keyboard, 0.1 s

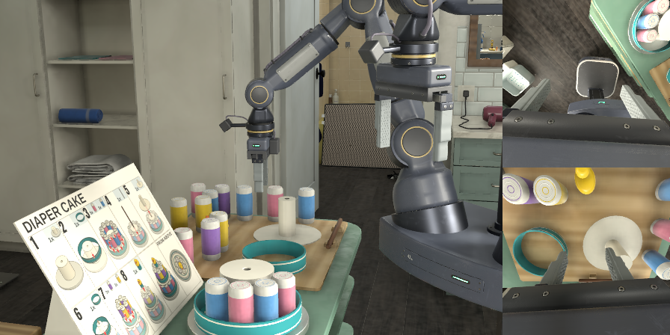R 16 412 1567, 0 100 0, 18 0 98, 59. L 234 200 969, 0 100 0, -50 0 87, 110. Base. Camera 576, 0 23 97, 100 2 0

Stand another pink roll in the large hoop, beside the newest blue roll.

R> d5 w23 e1
